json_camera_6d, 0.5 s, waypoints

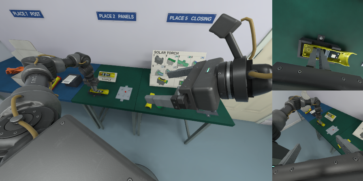R 72 -14 261, -63 2 77, 62 -58 52, 110. L -359 -8 835, 0 70 71, 99 12 -12, 10. Camera 1425, 0 -71 -71
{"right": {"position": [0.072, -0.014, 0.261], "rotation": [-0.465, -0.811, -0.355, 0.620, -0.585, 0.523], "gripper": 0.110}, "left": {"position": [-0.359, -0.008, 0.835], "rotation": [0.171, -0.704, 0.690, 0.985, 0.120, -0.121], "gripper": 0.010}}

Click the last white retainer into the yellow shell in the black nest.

{"right": {"position": [0.071, -0.015, 0.263], "rotation": [-0.466, -0.811, -0.352, 0.620, -0.584, 0.524], "gripper": 0.110}, "left": {"position": [-0.359, 0.004, 0.847], "rotation": [0.173, -0.699, 0.694, 0.985, 0.121, -0.124], "gripper": 0.000}}
